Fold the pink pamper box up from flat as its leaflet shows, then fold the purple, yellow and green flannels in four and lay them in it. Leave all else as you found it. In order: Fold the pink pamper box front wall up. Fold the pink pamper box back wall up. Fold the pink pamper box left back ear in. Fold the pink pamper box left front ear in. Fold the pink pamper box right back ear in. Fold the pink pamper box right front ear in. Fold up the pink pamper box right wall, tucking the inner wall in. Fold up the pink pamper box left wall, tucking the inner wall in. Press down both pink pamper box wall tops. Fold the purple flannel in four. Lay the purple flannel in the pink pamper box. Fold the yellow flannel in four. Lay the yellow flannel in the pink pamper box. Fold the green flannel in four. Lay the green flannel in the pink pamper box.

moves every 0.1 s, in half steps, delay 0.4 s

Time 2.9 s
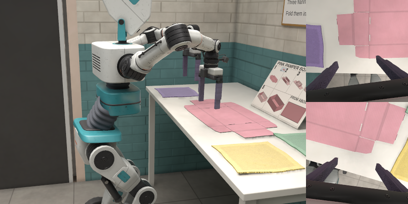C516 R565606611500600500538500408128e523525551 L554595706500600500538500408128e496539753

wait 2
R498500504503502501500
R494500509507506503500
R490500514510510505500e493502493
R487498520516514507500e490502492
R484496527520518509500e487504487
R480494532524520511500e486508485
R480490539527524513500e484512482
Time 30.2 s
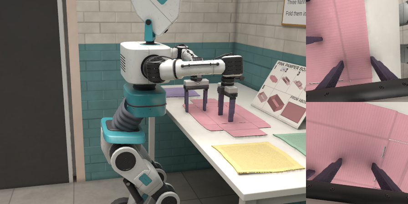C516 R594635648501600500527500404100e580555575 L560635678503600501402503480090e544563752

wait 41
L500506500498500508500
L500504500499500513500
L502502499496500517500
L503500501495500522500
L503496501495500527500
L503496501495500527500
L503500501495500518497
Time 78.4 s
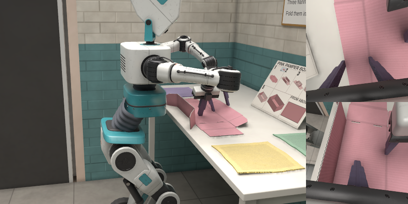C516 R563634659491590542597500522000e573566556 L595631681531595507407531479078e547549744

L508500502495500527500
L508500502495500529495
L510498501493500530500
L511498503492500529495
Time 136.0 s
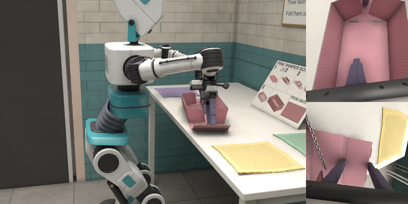C516 R567628596501584446501446416074e557547563 L571634668510590458402501479000e519565755

R500502504522498501500
R501492506519498500500
R502486503517500501500
R501484497520502502500
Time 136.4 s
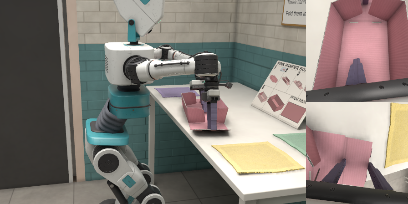C516 R567632595500596471501471404075e548550544 L571634668510590458402501479000e519565756

R501486490522502501481
R502486485522500501500
R501484483522500501463
R501484478523500500500
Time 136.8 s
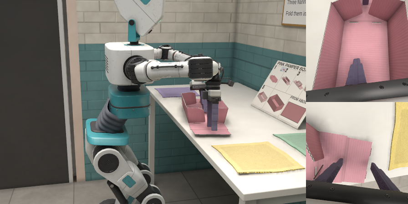C516 R567629596500599484502484401094e543551538 L571634668510590458402501479000e519565756

R501484476523500500460
R502488473522500501478
R501494468522500501479
R501502468522500501500
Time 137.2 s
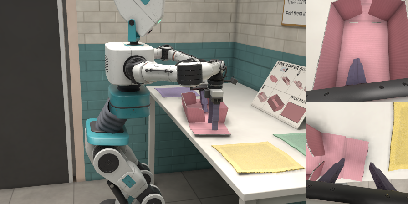C516 R567625591500600503501503400063e529556525 L571634668510590458402501479000e519565755

R501510468522500501485
R502516470522500501500
R501518471522500501495
R500520474522500501500
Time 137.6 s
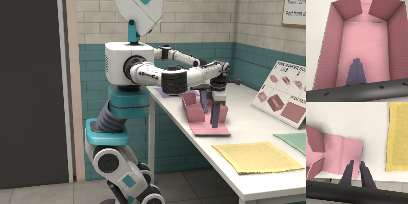C516 R568623585500598521501521402023e515561517 L571634668510590458402501479000e519565755

R501520478522500501500
R501524487522502501500
R501526497522502501500
R501522509522500501500
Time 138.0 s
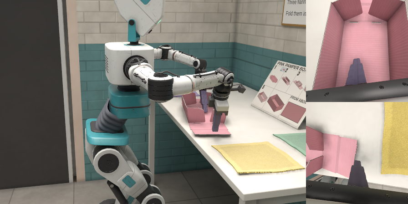C516 R568626579499594535502535406000e507564514 L571634668510590458402501479000e519565755

R501518513521500499500
R501512509
R502504503504500500500
hold
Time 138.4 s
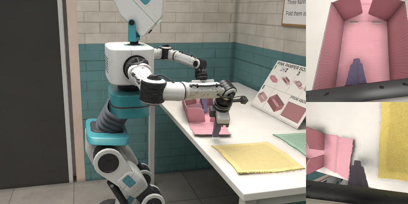C516 R568631577499586551501551414000e500566513 L571634668510590458402501479000e519565755

hold
R499506506484500501500
R499510510468500501500
R501508513462500500500
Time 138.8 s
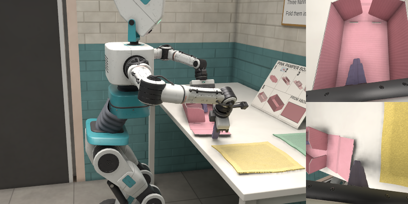C516 R568633579499582558501558418000e499566512 L571634668510590458402501479000e519565755

R502506511465500501500
R503504508474500500500
R503502508483500499500
R500502507
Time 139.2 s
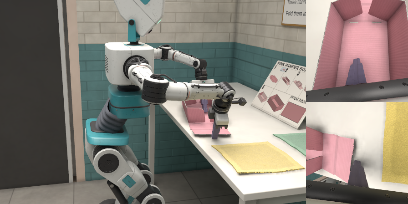C516 R568634581499591541501541409000e505565514 L571634668510590458402501479000e519565755

R500500507501500502500
R500496507515500502500
R501490509529500501500
R502486511535500499500
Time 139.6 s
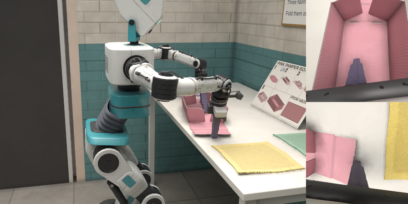C516 R568635582500596528501528404000e511563515 L571634668510590458402501479000e519565755

R501482513538500500500
R501482516538500500500
R500482519538500500500e475512497
R500480523538500500500e483512499
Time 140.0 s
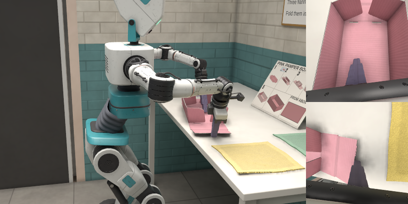C516 R567633583499590544501544410000e505565514 L571634669510590458402501479000e519565755

R503474527535500499500e488508500
R502466529533500500500
R501460532531500500500
R501452539519500500500
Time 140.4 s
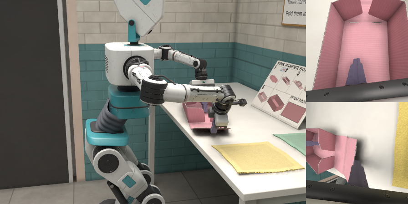C516 R567628587499573568501568427000e500567513 L571634669510590458402501479000e519565756

R501450542
R502468529
hold
R501500502
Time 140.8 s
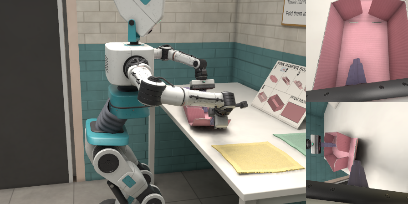C516 R567621593499558581501581442000e499567513 L571634669510590458402501479000e519565756

hold
R500498504500500500515
R502484525
R501472547500500500535
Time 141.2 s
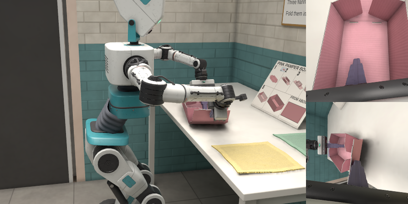C516 R567615598499558582501582442000e500567513 L571634669510590458402501479000e519565755

R500474557
R501482558500500500524
R500492557
R502500556501500502515
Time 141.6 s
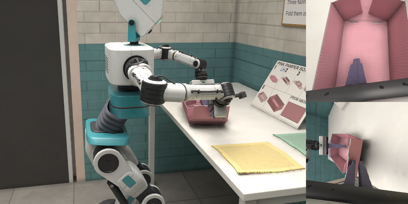C516 R567611603499558582501582442032e502566513 L571634669510590458402501479000e519565755

R502508556
R502510556
R501510551
R501510547
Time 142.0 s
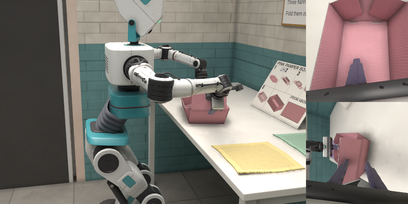C516 R567609614499558582500582442066e507565514 L571634669510590458402501479000e519565755

R501512542e531488516
R501512535500500500503e527486513
R501506521500498500503
R500502507500498500503
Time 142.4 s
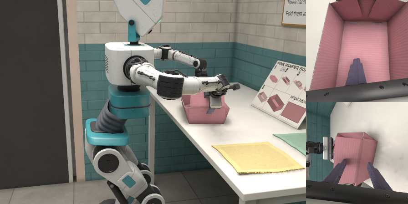C516 R567610626499557582500582443071e515563517 L571634669510590458402501479000e519565755

hold
hold
hold
hold
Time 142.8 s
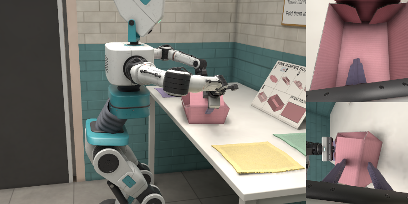C516 R567612632499557582500582443073e521560520 L571634669510590458402501479000e519565755

hold
R500504504484500501500
R499508510469500500497
R500510512462498500500
R501512509462498500496
R501514506462500500500
R502512503462500500500
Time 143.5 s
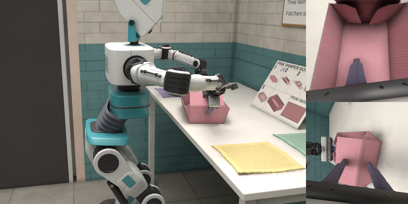C516 R567612632499561579500579439073e522559520 L571634669510590458402501479000e519565756

R502514503462500500500
R502516503462500500500e549442566
R502518503461500501500
R501524506461500501497
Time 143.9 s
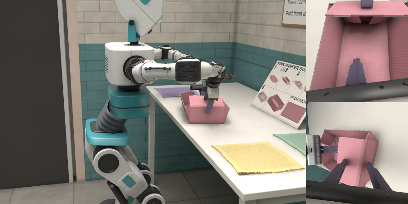C516 R567614634499582557501557418069e535548531 L571634669510590458402501479000e519565755

R501532509461500501500
R500542507459500502493
R500550500457500503500
R506504501500500500500 L506504501500500500500
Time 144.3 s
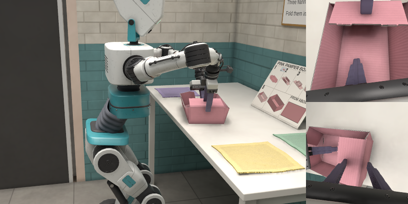C516 R567614634500594533501533406068e543536544 L571634669510591459402501479000e519564755

hold
L503504501501500502500
hold
hold
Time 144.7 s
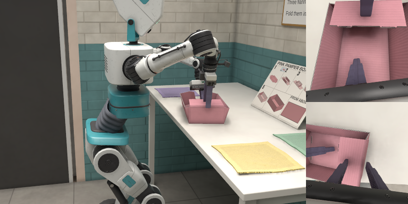C516 R567613635501599513502513401060e546532552 L572634669511590459402502479000e519564756

R499508498497500502500
L498502501
L498486501
L499468503
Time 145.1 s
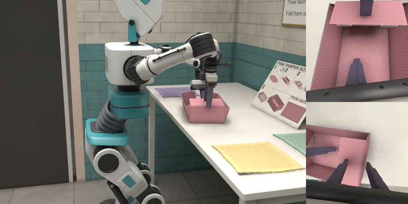C516 R568613635501598520502520402061e546532551 L572634669510591459402502479000e519564756

L500456504
L500452504
L501446506503500501500
L500444507506502501522e501462494
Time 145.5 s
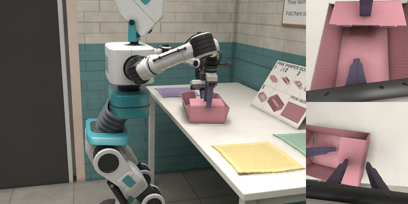C516 R568613635501598520502520402061e546532551 L572633669510591459402501479000e519564756

L500440512511506503500
L498442520515508502540
L495452534517508504540
R499506498 L493464549518508503540
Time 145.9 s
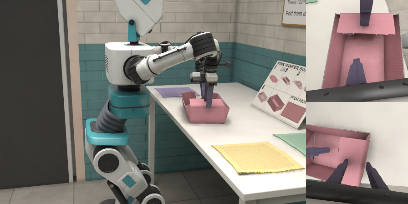C516 R568613635501598520502520402061e546532551 L572622671510591460402501479000e518559756

L493482561518508503540
L490498567518508503540e485486514
L491504569518508503532e485486514
L492506566518508503529e488488510
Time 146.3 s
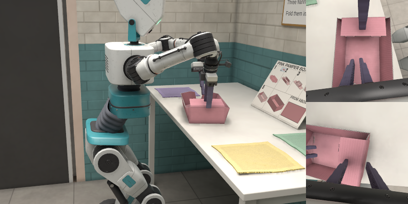C516 R568613635501598520502520402061e546532551 L571608677506595470401502485038e518549754

L493506561518508503500
L493506556518508503500
L494504551518508503500
L494504544517508504500
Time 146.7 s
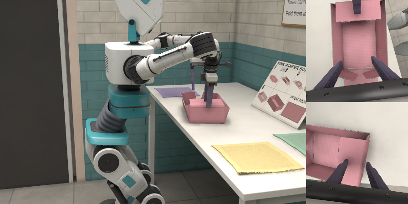C516 R568613635501598520502520402061e546532551 L569607690503598482400502490099e516547756

L497502525511506503500
hold
hold
hold
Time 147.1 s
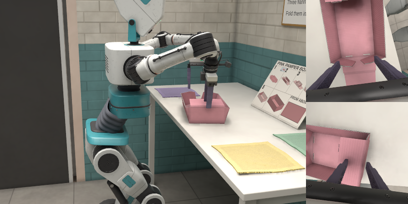C516 R568613635501598520502520402061e546532551 L567608702500600495400500497115e514545758

hold
hold
L500502500
hold
